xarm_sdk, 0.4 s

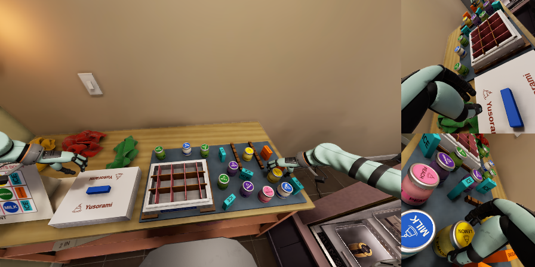R 387 -403 84, 0 0 -100, 52 85 0, 57, tips 12 4 105, 18 74 105, 4 74 105. L 410 415 204, 0 0 -100, -42 91 0, 15, tips 13 -25 104, 18 -53 106, 3 -54 105. Base. Camera 100 -9 646, 72 -8 -69, -10 -99 0
right.set_servo_cartesian([387.5, -403.2, 83.7, -179.9, 0.2, 148.6])
right.set_gripper_position(600)
right.move_thumb(12.4, 4.3, 104.6)
right.move_index(17.6, 73.7, 105.2)
right.move_middle(3.7, 73.9, 105.3)
left.set_servo_cartesian([410.4, 415.0, 203.7, -179.8, -0.1, -154.9])
left.set_gripper_position(163)
left.move_thumb(13.1, -25.5, 104.2)
left.move_index(17.7, -53.2, 105.8)
left.move_middle(2.9, -53.8, 104.8)
base.move(0.0, 0.0, 0.0)

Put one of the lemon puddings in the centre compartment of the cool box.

right.set_servo_cartesian([387.5, -403.2, 84.0, -180.0, 0.2, 148.6])
right.set_gripper_position(318)
right.move_thumb(12.6, 12.7, 104.6)
right.move_index(17.5, 66.6, 105.2)
right.move_middle(3.7, 65.9, 105.4)
left.set_servo_cartesian([410.4, 414.9, 203.7, -179.8, -0.2, -154.9])
left.set_gripper_position(161)
left.move_thumb(13.2, -24.7, 104.0)
left.move_index(17.6, -53.8, 105.6)
left.move_middle(2.3, -53.7, 105.1)
base.move(-0.1, 0.1, 0.0)
